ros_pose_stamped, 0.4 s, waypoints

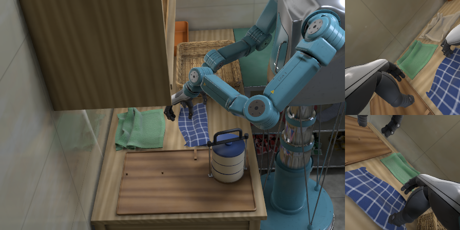R 449 -56 90, -6 0 -100, 100 6 -6, 72, tips 15 3 124, 21 91 126, 4 90 126. L 501 123 167, -9 2 -100, -98 17 9, 52, tips 15 -13 124, 21 -80 125, 4 -80 125. Base. Camera 434 1413 1221, 6 -78 -63, -100 -2 -7
right_pose: {position: {x: 0.4495, y: -0.0560, z: 0.0901}, orientation: {x: -0.684, y: -0.729, z: 0.021, w: 0.023}}
right_gripper: {position: 0.0722}
right_thumb: {thumb_x: 0.0147, thumb_y: 0.0033, thumb_z: 0.1244}
right_index: {index_x: 0.0210, index_y: 0.0907, index_z: 0.1257}
right_middle: {middle_x: 0.0040, middle_y: 0.0902, middle_z: 0.1255}
left_pose: {position: {x: 0.5012, y: 0.1231, z: 0.1669}, orientation: {x: 0.641, y: -0.766, z: -0.037, w: 0.028}}
left_gripper: {position: 0.0520}
left_thumb: {thumb_x: 0.0151, thumb_y: -0.0133, thumb_z: 0.1241}
left_index: {index_x: 0.0214, index_y: -0.0802, index_z: 0.1248}
left_middle: {middle_x: 0.0041, middle_y: -0.0805, middle_z: 0.1251}
base: {forward: 0.0000, left: 0.0000, turn_left: 0.000}

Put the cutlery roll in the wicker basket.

right_pose: {position: {x: 0.4245, y: -0.0019, z: 0.0413}, orientation: {x: -0.696, y: -0.718, z: -0.004, w: -0.005}}
right_gripper: {position: 0.0689}
right_thumb: {thumb_x: 0.0155, thumb_y: 0.0047, thumb_z: 0.1245}
right_index: {index_x: 0.0210, index_y: 0.0888, index_z: 0.1257}
right_middle: {middle_x: 0.0040, middle_y: 0.0887, middle_z: 0.1255}
left_pose: {position: {x: 0.5010, y: 0.1234, z: 0.1669}, orientation: {x: 0.641, y: -0.766, z: -0.037, w: 0.028}}
left_gripper: {position: 0.0522}
left_thumb: {thumb_x: 0.0151, thumb_y: -0.0128, thumb_z: 0.1240}
left_index: {index_x: 0.0213, index_y: -0.0804, index_z: 0.1248}
left_middle: {middle_x: 0.0041, middle_y: -0.0805, middle_z: 0.1250}
